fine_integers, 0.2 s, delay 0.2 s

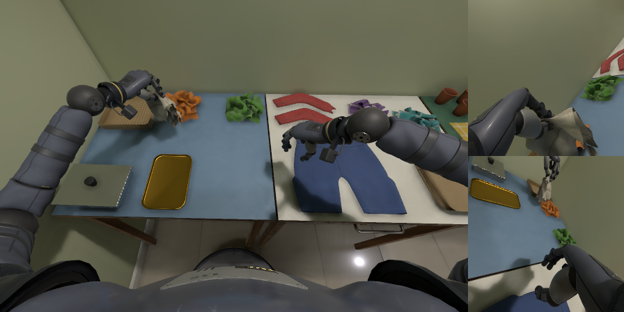R 449 -191 123, 0 0 -100, 71 70 0, 40, tips 15 19 124, 23 74 125, 6 74 125, -10 40 66, -21 39 60. L 637 249 190, 46 -24 -85, -74 42 -52, 0, tips 13 -36 125, 24 -47 125, 5 -52 126, -10 -42 56, -22 -42 51. Base. Head 0 57. Camera 120 0 615, 54 0 -84, 0 -100 0
44937,-19077,12292,12074,28986,5,4022,1486,1891,12408,2340,7384,12485,620,7443,12524,-1036,4045,6610,-2141,3889,5971,63748,24878,18976,-14047,23916,-6560,0,1289,-3632,12537,2413,-4734,12471,512,-5168,12581,-980,-4250,5584,-2176,-4189,5079,0,0,0,-10,9996

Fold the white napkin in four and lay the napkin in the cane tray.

44947,-19096,12280,12074,28987,5,4049,1472,1835,12444,2337,7391,12483,617,7462,12530,-1045,4048,6618,-2090,3888,5909,66375,29902,19007,-15588,22055,-6973,0,1653,-5561,11921,2170,-3975,12186,586,-4381,12200,-1003,-4233,5593,-2101,-4107,5141,-16,0,-1,-9,9992
